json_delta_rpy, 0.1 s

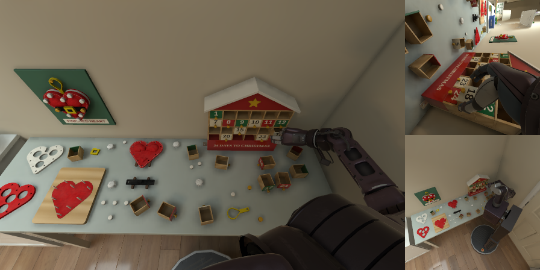R 372 -511 945, 61 -30 -73, 44 90 0, 60, tips 13 3 105, 20 76 105, 5 76 105, -8 33 53, -19 34 48. Base. Head -26 52. Camera 117 -37 1522, 56 -27 -78, -44 -90 0

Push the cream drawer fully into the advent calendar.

{"arm": {"position": {"x": -2.5, "y": -6.0, "z": -1.2}, "rotation": {"roll": -0.5, "pitch": -1.7, "yaw": -0.4}, "grip": 0.74, "ring": {"ring_x": -0.2, "ring_y": 0.1, "ring_z": 1.5}, "little": {"little_x": 0.3, "little_y": -0.6, "little_z": 1.7}}}
